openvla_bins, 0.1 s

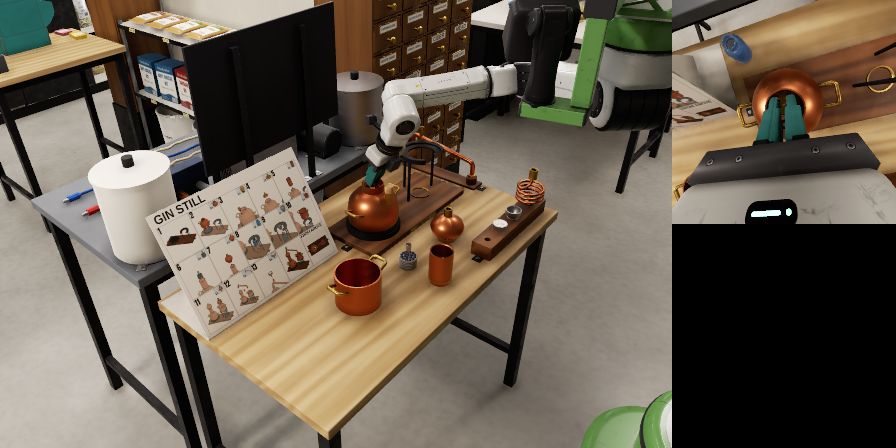R 96 -118 1520, -25 58 77, 73 -40 55, 10. Base. Camera 921, -4 -83 -56

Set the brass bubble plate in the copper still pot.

128 128 128 128 128 128 61 128 128 128
